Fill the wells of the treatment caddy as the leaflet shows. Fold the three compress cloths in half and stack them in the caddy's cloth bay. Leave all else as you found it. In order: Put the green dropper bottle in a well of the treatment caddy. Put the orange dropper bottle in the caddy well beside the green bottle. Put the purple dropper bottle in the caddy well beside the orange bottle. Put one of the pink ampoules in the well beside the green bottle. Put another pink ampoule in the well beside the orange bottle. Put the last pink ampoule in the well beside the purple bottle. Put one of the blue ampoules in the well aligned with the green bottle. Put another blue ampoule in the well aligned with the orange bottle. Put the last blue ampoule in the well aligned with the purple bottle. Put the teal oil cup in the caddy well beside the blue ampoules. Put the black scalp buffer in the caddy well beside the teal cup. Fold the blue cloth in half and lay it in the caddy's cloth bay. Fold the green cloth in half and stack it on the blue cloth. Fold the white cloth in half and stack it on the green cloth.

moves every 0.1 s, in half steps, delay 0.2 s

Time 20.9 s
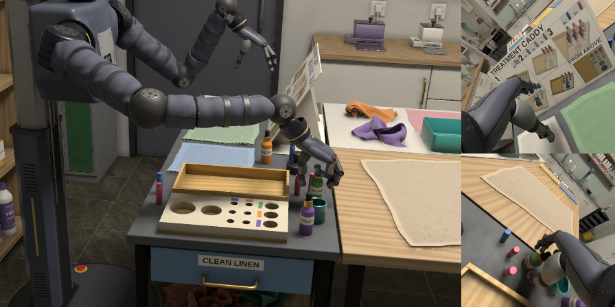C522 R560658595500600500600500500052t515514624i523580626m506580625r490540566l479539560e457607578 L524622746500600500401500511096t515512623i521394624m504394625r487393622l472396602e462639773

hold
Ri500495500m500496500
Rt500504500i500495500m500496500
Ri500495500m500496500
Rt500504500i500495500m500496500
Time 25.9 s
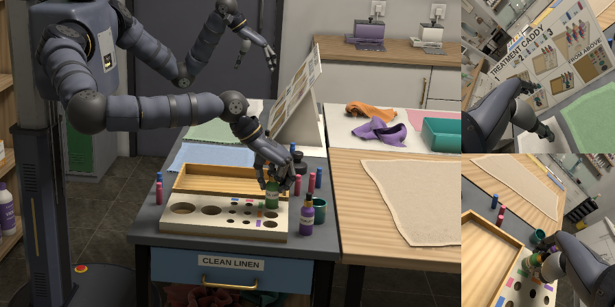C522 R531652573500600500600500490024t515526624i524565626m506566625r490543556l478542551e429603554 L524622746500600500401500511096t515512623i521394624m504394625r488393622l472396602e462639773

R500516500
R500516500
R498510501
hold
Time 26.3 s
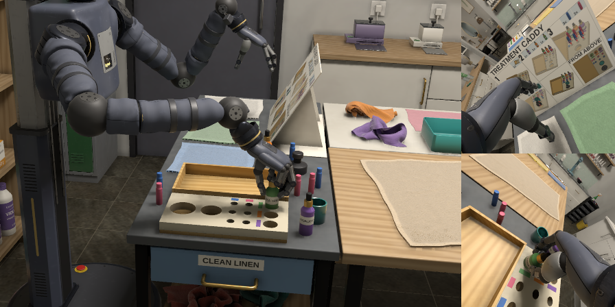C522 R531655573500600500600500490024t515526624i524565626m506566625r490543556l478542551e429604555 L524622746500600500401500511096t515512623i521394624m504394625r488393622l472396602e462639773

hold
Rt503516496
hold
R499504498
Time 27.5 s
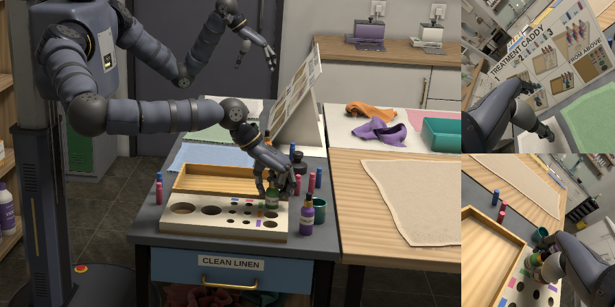C522 R530655573500600500600500490032t515522624i524569626m506569625r490543556l478542551e429604555 L524622746500600500401500511096t515512623i521394624m504394625r488393622l472396602e462639773

Rt500496500i500506499r500498507l500498506
Rl500500504
Rr500500503l500500502
Rr500500502l500500502
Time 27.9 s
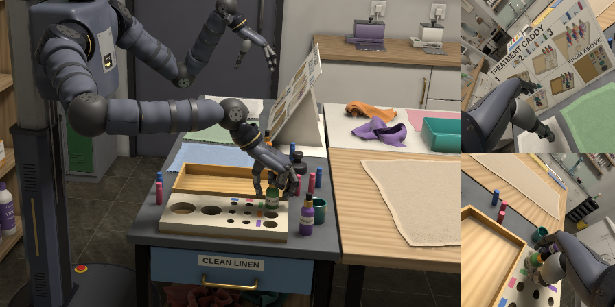C522 R530655573500600500600500490047t515516624i524578625m506578625r490541563l478540557e429604555 L524622746500600500401500511096t515512623i521394624m504394625r488393622l472396602e462639773

Rr500500502
hold
Rr500499501l501500501
hold
R500492500
R500480500l500499501
R500466500
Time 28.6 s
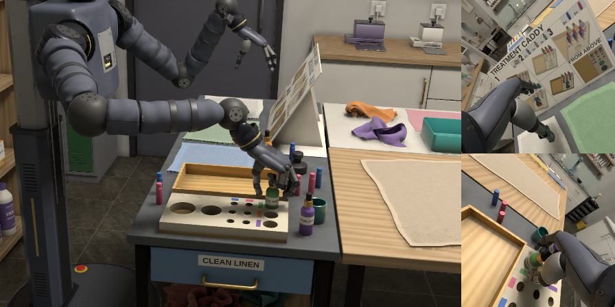C522 R530655573500600500600500490047t515516624i524578625m506578625r490540566l479540559e429604555 L524622746500600500401500511096t515512623i521394624m504394625r487393622l472396602e462639773

R498454501
R498438501
R500426503t500497500i500502500m500502500e505470496
R501426520
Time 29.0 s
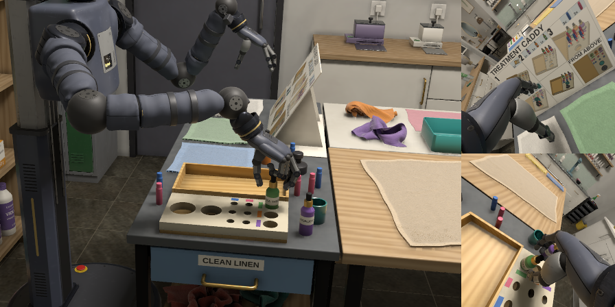C522 R530645573500600500600500490047t515516624i524578625m506578625r490540566l478539560e429601554 L524622746500600500401500511096t515512623i521394624m504394625r487393622l472396602e462639773

R500432544t500498500
R500456572
R501482590
R503498598498498501500
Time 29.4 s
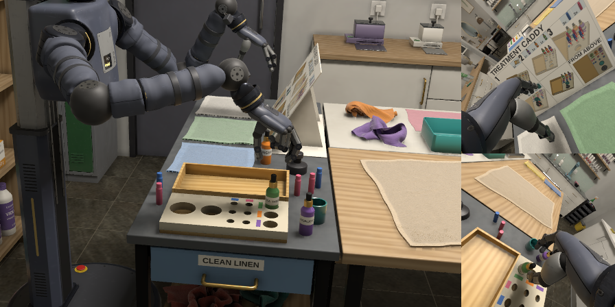C522 R530632582500600500600500490051t515514624i524580625m506580625r490540566l478539560e432597555 L524622746500600500401500511096t515512623i521394624m504394625r488393622l472396602e462639773

R502502597
R500502598
R500500598e543504530
R502498600500498500500e545498533
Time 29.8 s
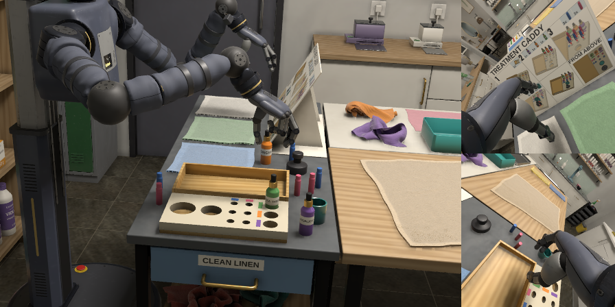C522 R531632603500600500600500491051t515514624i524580625m506580625r490540566l478539560e441599560 L524622746500600500401500511096t515512623i521394624m504394625r487393622l472396602e462639773

R502500600
R500500598
R500500598
R500498598500498500500
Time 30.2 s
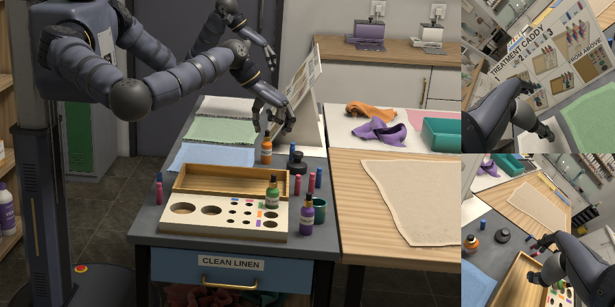C522 R531632624500600500600500492051t515514624i524580625m506580625r490540566l478539560e451599569 L524622746500600500401500511096t515512623i521394624m504394625r487393622l472396602e462639773

R500500598
R501502592e544498557
R501508587500498500500e538496552
R500520570e528508547
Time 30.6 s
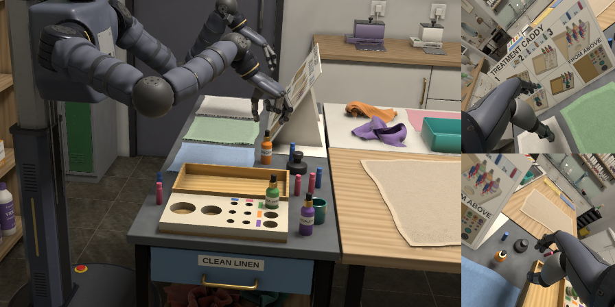C522 R531632645500600500600500493051t515514624i524580625m506580625r490540566l478539560e462600581 L524622746500600500401500511096t515512623i521394624m504394625r487393622l472396602e462639773

R499538552e518522537
R500552528e505526519
R500562513
R501564504
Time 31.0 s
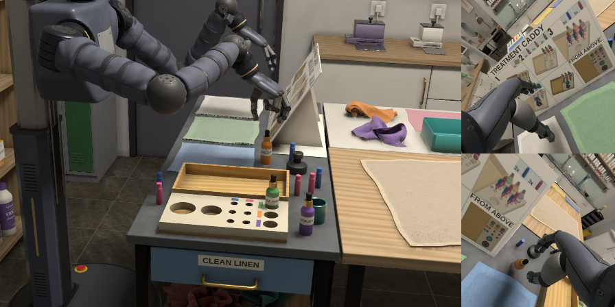C522 R531639657500600499600500493051t515514624i524580625m506580625r490540566l478539560e466603589 L524622746500600500401500511096t515512623i521394624m504394625r487393622l472396602e462639773

R498564501
R498556501
R500548500
R500536500
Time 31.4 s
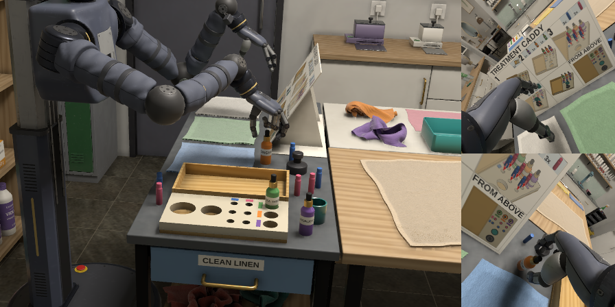C522 R531652657500600500600500493051t515514624i524580625m506580625r490540566l478539560e464610590 L524622746500600500401500511096t515512623i521394624m504394625r488393622l472396602e462639773

R499524498
R499510498
hold
hold
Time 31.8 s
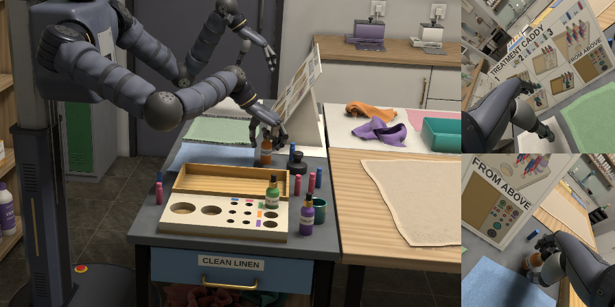C522 R531658657500600500600500494051t515514624i524580625m506580625r490540566l478539560e463613590 L524622746500600500401500511096t515512623i521394624m504394625r488393622l472396602e462639773

Rt500505500i500496500m500496500
Rt500506500
Ri500495500m500496500
Rt500504500i500496500m500496500
Rt500504500i500496500m500496500
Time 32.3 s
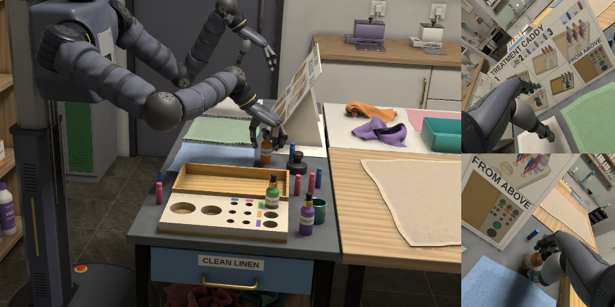C522 R531658657500600500600500494042t515519624i524576625m506576625r490540566l478539560e463613590 L524622746500600500401500511096t515512623i521394624m504394625r488393622l472396602e462639773

Rt500504500i500496500m500496500
Rt500504500i500496501m500496501
Rt500504500i500496501m500496501
Rt500504500i500496500m500495500
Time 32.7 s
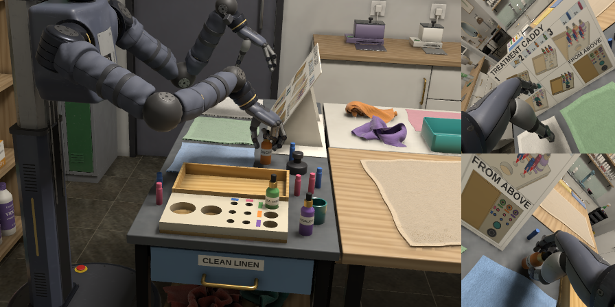C522 R531658657500600500600500494033t515523624i524571625m506571625r490540566l478539560e463613590 L524622746500600500401500511096t515512623i521394624m504394625r487393622l472396602e462639773

Rt500504500i500493500m500494500
Rt499500500i500494500m500499500
Rt500503499i499498499m500498499
Rt501511497i499497498m500496498r500501499l501501498
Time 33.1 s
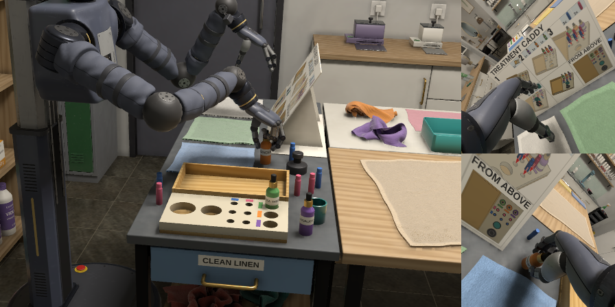C522 R531658657500600500600500494027t515524625i524566626m506567626r490540566l478539560e463613590 L524622746500600500401500511096t515512623i521394624m504394625r488393622l472396602e462639773

Rt502515496i499496498m500494497r500500497
Rm500494498l501500497
Rt501512497i499494499r500500497l501500497
Rr500500497
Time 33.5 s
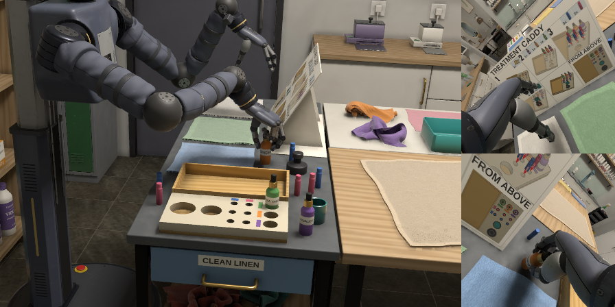C522 R531658657500600500600500494025t515527624i524566625m506567625r490540563l479539558e463613590 L524622746500600500401500511096t515512623i521394624m504394625r488393622l472396602e462639773

Rr500500497l500500498
Rt501512497r500500497l500500498
R500498500
R500492500i499494498r500501497l500501498
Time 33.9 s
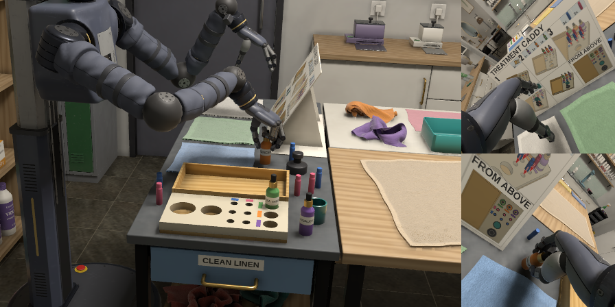C522 R531658657500600500600500494025t515527624i524566626m506567625r490540560l479539555e463613590 L524622746500600500401500511096t515512623i521394624m504394625r488393622l472396602e462639773

R500482500
R500468500
R500456500r499501499l500501498e507474496
R500442500t501513497m499493497e509466495
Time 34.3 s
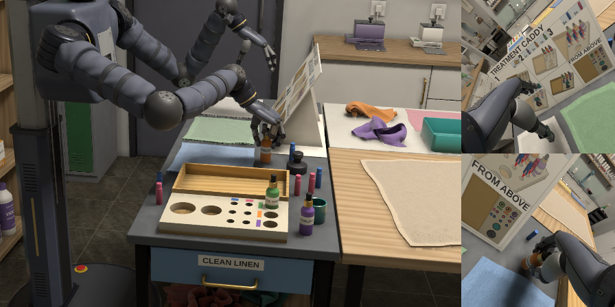C522 R531654657500600500600500493025t515527624i524566625m506567625r490541557l479540553e464611590 L524622746500600500401500511096t515512623i521394624m504394625r487393622l472396602e462639773

R499432496t501515496i499493498m499492497r500501499
R500426482t501517496i499492498r500502499
R499428464m500492497
R499442442
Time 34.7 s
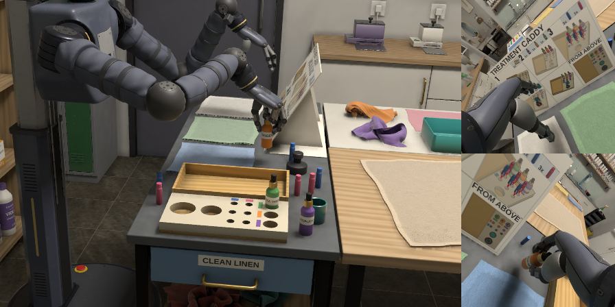C522 R531641656500600500600500493024t515527624i524566625m506567625r490542556l478541551e465604588 L524622746500600500401500511096t515512623i521394624m504394625r487393622l472396602e462639773

R499460423
R501474413500502500500e463480442
R500482412
R500486412
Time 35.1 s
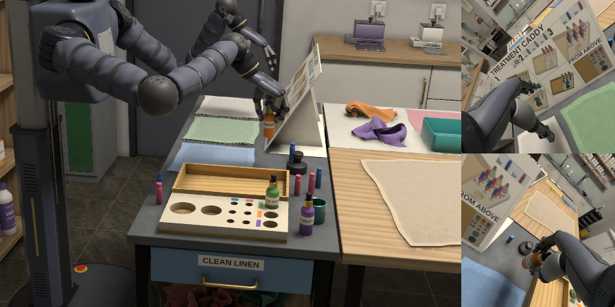C522 R531631641500600500600500493024t515527624i524566625m506567625r490543556l478541551e460599578 L524622746500600500401500511096t515512623i521394624m504394625r488393622l472396602e462639773

R500486412
R500486412501502502500
R500484412
R500484412500502500500
